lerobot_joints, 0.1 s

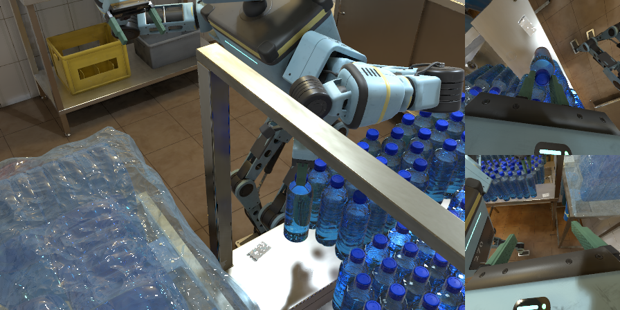R joints 109 32 -35 104 -66 89 -21, 438 -70 367, -5 81 -59, 99 13 9, 110. L joints 58 111 -16 119 -65 95 -22, 326 476 210, -1 -1 -100, -70 -72 1, 29. Torso joints 397. Camera 887 1053 949, -41 -64 -65, -83 55 -1
{"right_j1.pos": 109.1, "right_j2.pos": 31.5, "right_j3.pos": -35.0, "right_j4.pos": 103.8, "right_j5.pos": -66.3, "right_j6.pos": 88.7, "right_j7.pos": -20.6, "right_grip.pos": 100, "left_j1.pos": 58.2, "left_j2.pos": 111.1, "left_j3.pos": -15.6, "left_j4.pos": 119.1, "left_j5.pos": -65.5, "left_j6.pos": 95.3, "left_j7.pos": -22.4, "left_grip.pos": 27, "t1.pos": 396.6}

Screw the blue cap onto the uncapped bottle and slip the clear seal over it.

{"right_j1.pos": 109.0, "right_j2.pos": 31.6, "right_j3.pos": -35.1, "right_j4.pos": 103.8, "right_j5.pos": -66.3, "right_j6.pos": 88.7, "right_j7.pos": -20.7, "right_grip.pos": 100, "left_j1.pos": 58.1, "left_j2.pos": 111.0, "left_j3.pos": -15.6, "left_j4.pos": 118.9, "left_j5.pos": -65.3, "left_j6.pos": 95.4, "left_j7.pos": -22.5, "left_grip.pos": 48, "t1.pos": 396.7}
